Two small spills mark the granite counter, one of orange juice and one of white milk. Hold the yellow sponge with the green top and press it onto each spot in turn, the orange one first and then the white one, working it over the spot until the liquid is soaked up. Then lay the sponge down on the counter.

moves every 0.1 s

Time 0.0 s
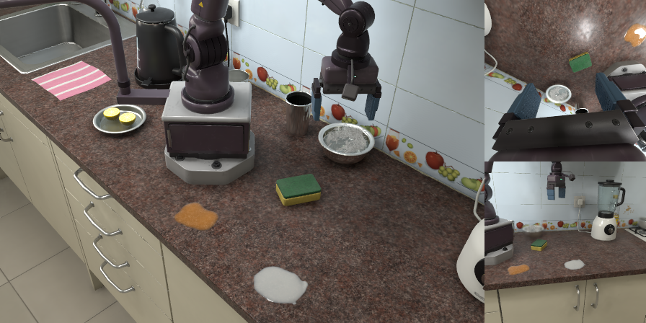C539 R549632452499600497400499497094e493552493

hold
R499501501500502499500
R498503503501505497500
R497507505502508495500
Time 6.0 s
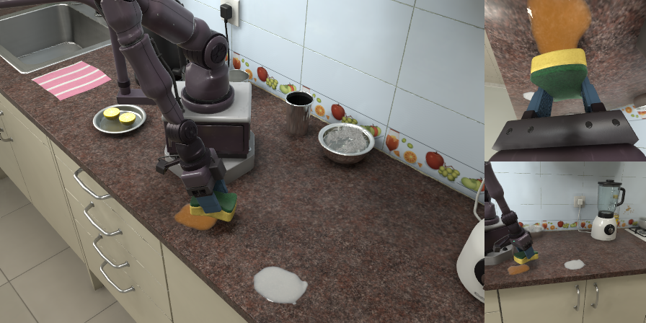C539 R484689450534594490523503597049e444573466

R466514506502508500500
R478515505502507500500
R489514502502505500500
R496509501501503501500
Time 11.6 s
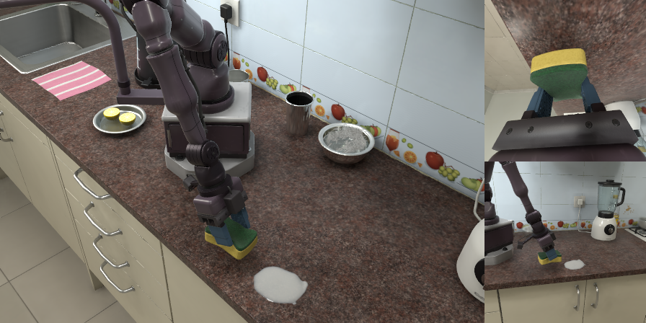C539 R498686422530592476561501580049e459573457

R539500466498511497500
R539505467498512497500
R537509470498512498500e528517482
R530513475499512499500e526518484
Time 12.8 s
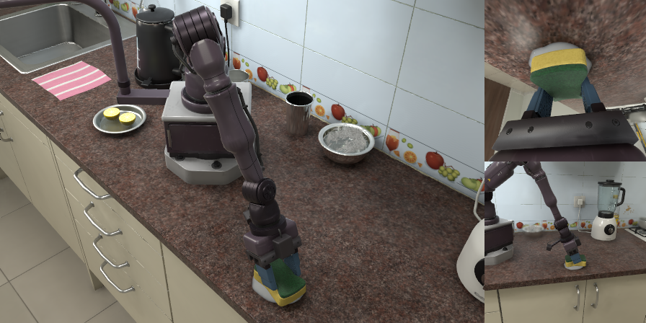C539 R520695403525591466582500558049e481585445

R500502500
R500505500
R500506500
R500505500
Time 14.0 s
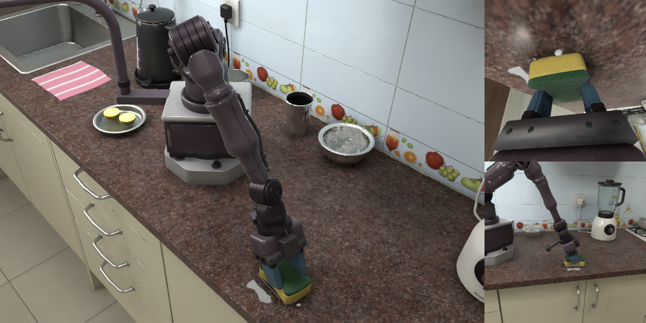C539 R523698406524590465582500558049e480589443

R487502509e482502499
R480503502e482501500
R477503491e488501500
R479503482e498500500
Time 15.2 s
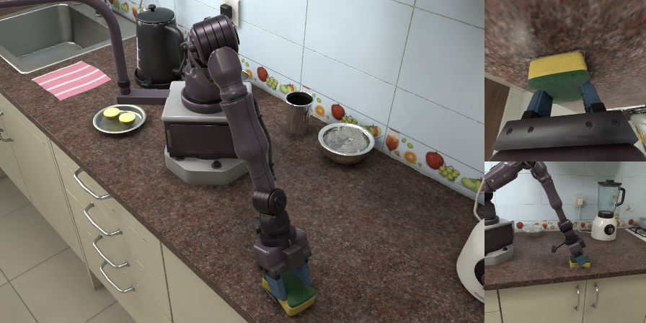C539 R526698400524591465582500558049e489589443

R512502524e489502498
R502503523e482503497
R492502519e478502497
R483502513e476501498
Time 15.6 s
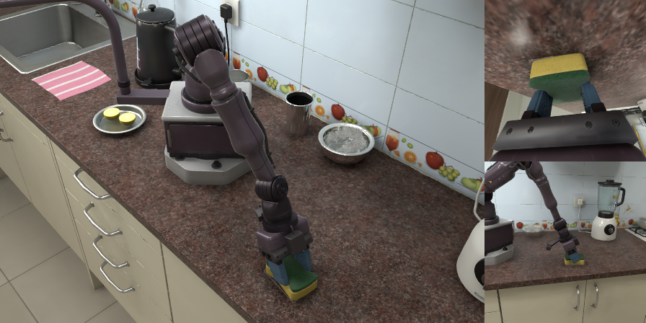C539 R525698409525590465581500558049e482589443

R476503504e477501499
R473503495e481501500
R475502486e489500501
R479502479e498500500
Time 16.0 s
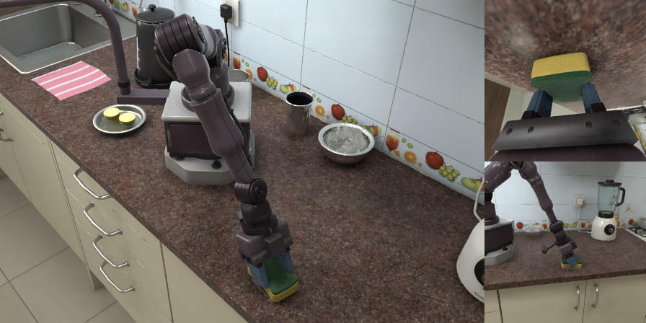C539 R515698405525591466581499558049e474588443

R487502477
R496502478
R499502485
hold
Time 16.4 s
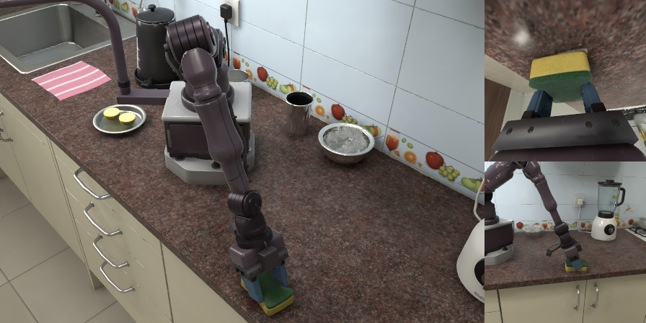C539 R514698398525591466581499558049e479588443

hold
hold
R501494501499498501500
R502485505498496501500
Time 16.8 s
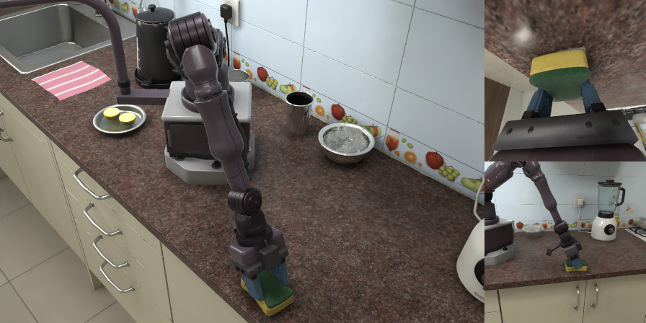C539 R514696399525591466580501560049e479587443

R506480515497494501500
R510479526498493501500
R514483535500492501500
R518488541501491501500
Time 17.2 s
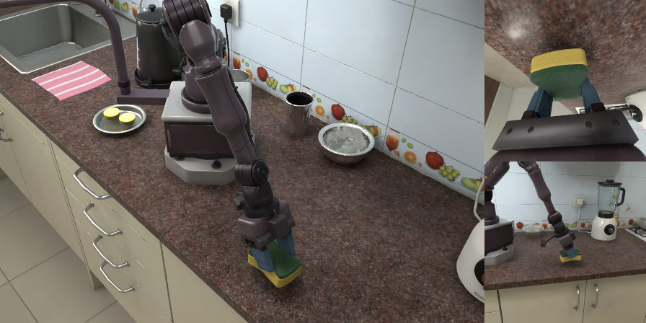C539 R519688411527590467573503568049e477579449

R518495545502490501500e498492506
R517501545502490501500e498498502
R515507542503491501500e500504497
R513511537503491501500
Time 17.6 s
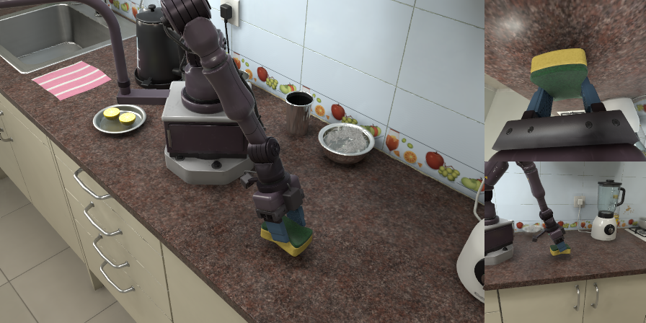C539 R526690430530592474563502578049e477578450

R509515529502492500500
R506517520502494500500
R504516511502495500500
R502513504
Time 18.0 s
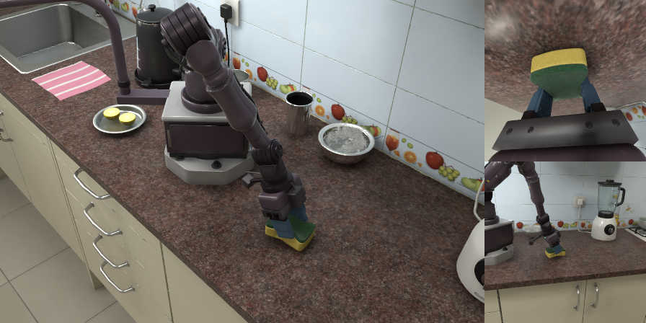C539 R528696438532592479555500583049e477585445

R500507501500498500500
hold
hold
hold
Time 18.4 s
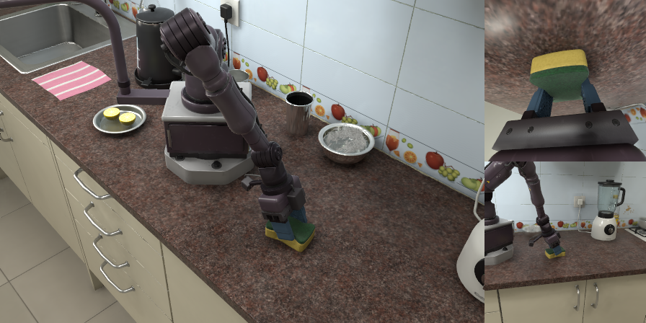C539 R528697438532592479554500584049e477586444

R500501500500500500538
hold
hold
hold
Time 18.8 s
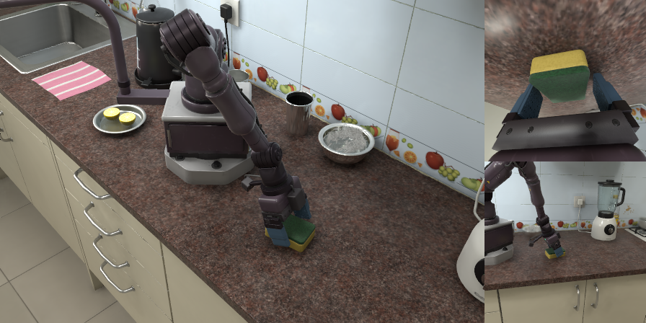C539 R528698438532592479554500584087e477587444

hold
hold
R499495501
R499487501
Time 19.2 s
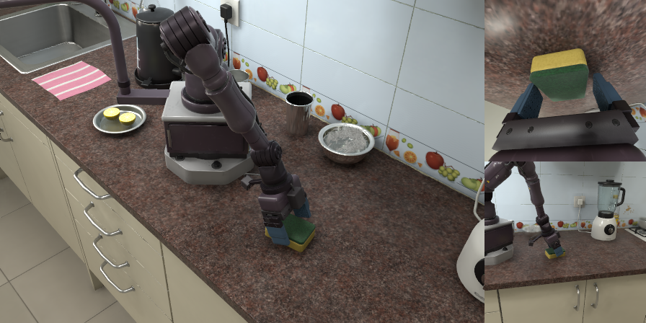C539 R528696438532592479554500584087e477586444

R498478501
R497469502
R497463502
R497462502
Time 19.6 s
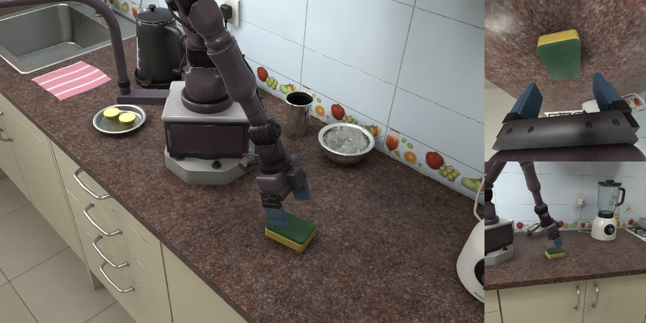C539 R527682439532592479554500584087e479572455

R498465501
R498470501
R499476500
R499483500
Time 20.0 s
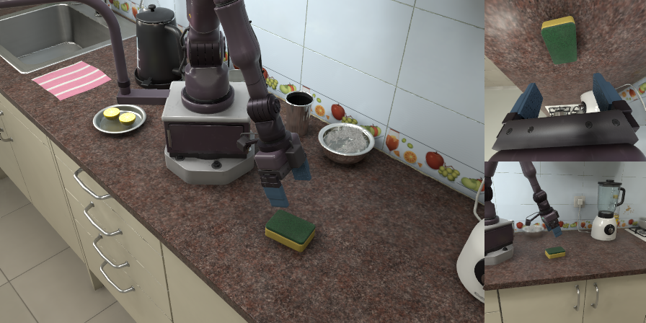C539 R526670439532592479554500584087e484559472

R500490500
R500496500
hold
hold
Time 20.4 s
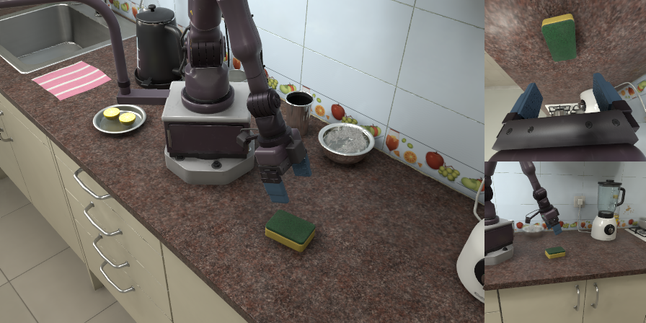C539 R526668439532592479554500584087e485557475

hold
hold
hold
hold
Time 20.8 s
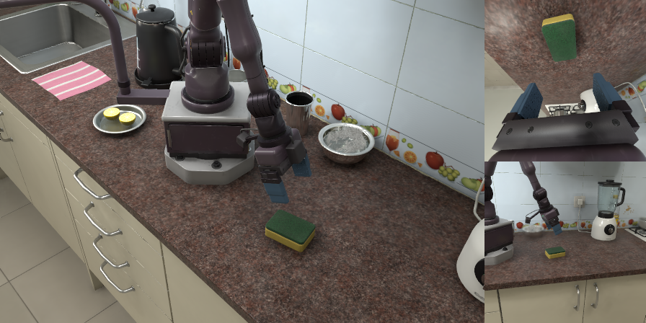C539 R526668439532592479554500584087e485557475

hold
hold
hold
hold
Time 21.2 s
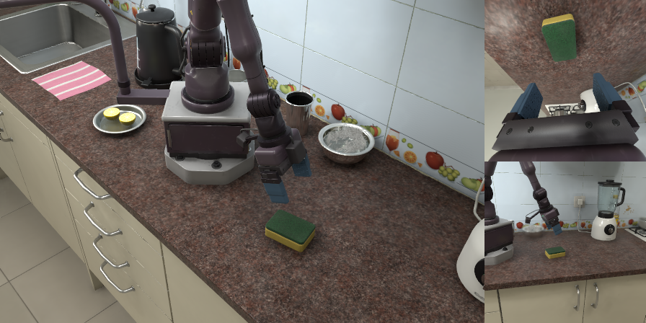C539 R526668439532592479554500584087e485557475

hold
hold
hold
hold
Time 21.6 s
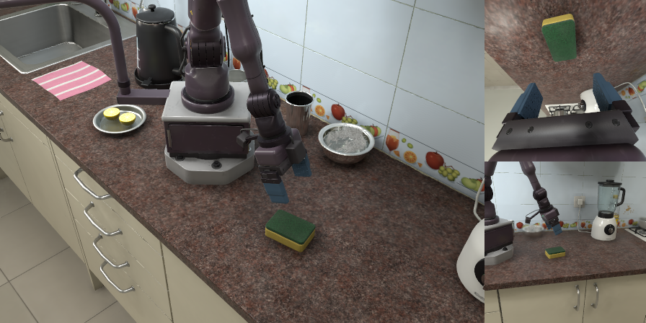C539 R526668439532592479554500584087e485557475

done
